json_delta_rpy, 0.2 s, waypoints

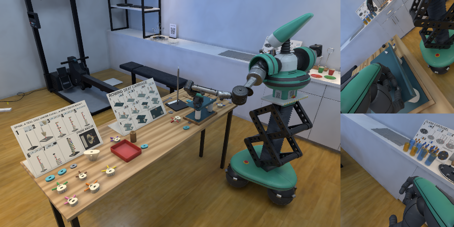R 546 -363 169, 27 22 -94, 64 -77 1, 34, tips 16 13 110, 15 80 110, 6 44 74, -10 40 66, -21 39 60. L 236 583 120, 0 0 -100, -32 95 0, 2, tips 18 -35 105, 18 -60 107, 6 -43 72, -10 -40 64, -21 -39 58. Base. Camera -1009 1512 940, 76 -43 -49, -49 -87 1

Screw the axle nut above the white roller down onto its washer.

{"right": {"position": {"x": 0.2, "y": -0.1, "z": -0.2}, "thumb": {"thumb_x": 0.0, "thumb_y": 0.1, "thumb_z": 0.0}, "index": {"index_x": -0.1, "index_y": -0.1, "index_z": -0.1}, "middle": {"middle_x": 0.2, "middle_y": -0.1, "middle_z": 0.4}, "ring": {"ring_x": -0.1, "ring_y": 0.1, "ring_z": -0.7}, "little": {"little_x": -0.4, "little_y": -0.1, "little_z": -0.6}}, "left": {"position": {"x": 0.4, "y": -1.4, "z": 0.2}, "rotation": {"roll": -0.5, "pitch": 0.2, "yaw": -26.2}, "grip": 0.00, "thumb": {"thumb_x": 0.0, "thumb_y": -1.4, "thumb_z": -0.4}, "index": {"index_x": 0.0, "index_y": 3.0, "index_z": -1.0}, "middle": {"middle_x": 0.0, "middle_y": 0.1, "middle_z": -1.1}, "ring": {"ring_x": 0.0, "ring_y": -0.5, "ring_z": -0.9}, "little": {"little_x": -0.5, "little_y": 0.0, "little_z": -0.5}}}
